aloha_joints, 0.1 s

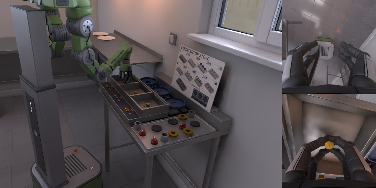R joints -11 2 22 93 108 161 125, 471 -120 68, 0 0 -100, 100 -9 0, 0, tips 19 -4 145, 18 3 145, -18 5 145, -18 -2 145. L joints 88 -60 86 86 123 144 -142, 90 454 121, 0 0 -100, 100 6 0, 60, tips 18 38 147, 18 -38 146, -18 -38 146, -18 38 146. Torso joints 751. Base. Camera -552 -1326 728, 63 64 -43, 73 -68 5
[1.537, -1.055, 1.496, 1.493, 2.150, 2.511, -2.471, 0.47, 0.018, 0.038, 0.147, 0.018, -0.038, 0.146, -0.018, -0.038, 0.146, -0.018, 0.038, 0.146, -0.196, 0.037, 0.390, 1.625, 1.891, 2.810, 2.180, 0.00, 0.019, -0.004, 0.145, 0.018, 0.003, 0.145, -0.018, 0.005, 0.145, -0.018, -0.002, 0.145, 0.751, 0.000, 0.000, 0.000]

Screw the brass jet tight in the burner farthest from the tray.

[1.537, -1.055, 1.496, 1.493, 2.150, 2.511, -2.472, 0.48, 0.018, 0.038, 0.147, 0.018, -0.039, 0.147, -0.018, -0.039, 0.147, -0.018, 0.039, 0.147, -0.197, 0.053, 0.355, 1.650, 1.861, 2.842, 2.343, 0.00, 0.018, -0.002, 0.144, 0.018, -0.001, 0.143, -0.018, -0.001, 0.142, -0.018, 0.002, 0.142, 0.751, 0.000, 0.000, 0.000]
